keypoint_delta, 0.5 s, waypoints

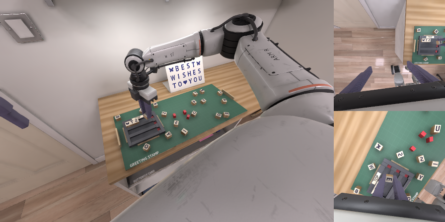R -98 414 361, 1 100 0, 74 -1 -67, 25. L -377 195 108, 0 100 0, 82 0 58, 128. Base. Camera 492, 0 74 68, 100 0 0

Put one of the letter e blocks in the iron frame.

R467507500514500507484501495 L500500500500501500500501500 B500500500
